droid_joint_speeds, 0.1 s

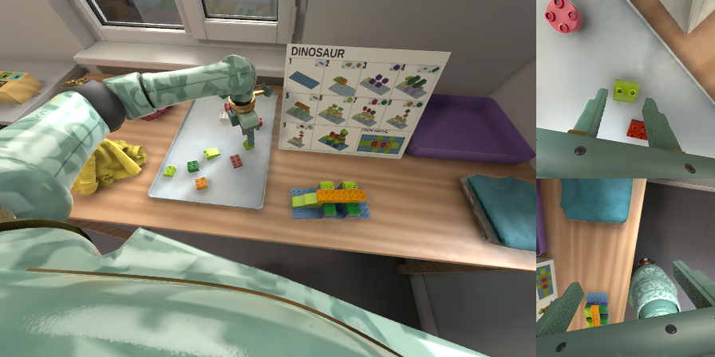R joints 164 77 -126 96 -136 149 -166, 417 -488 356, 0 0 -100, -85 -53 0, 110. L joints 81 40 -78 91 107 -106 -143, 547 213 51, 1 -1 -100, -73 -68 0, 44. Torso joints 233. Base. Camera 175 20 508, 46 15 -87, 31 -95 0

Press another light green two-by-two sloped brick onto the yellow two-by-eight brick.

[0.00, 0.00, 0.00, 0.00, 0.00, 0.00, 0.00, 0.00, -0.07, -0.02, -0.01, -0.05, -0.10, 0.09, 0.11, 0.60, 0.000, 0.000, 0.000, 0.00]
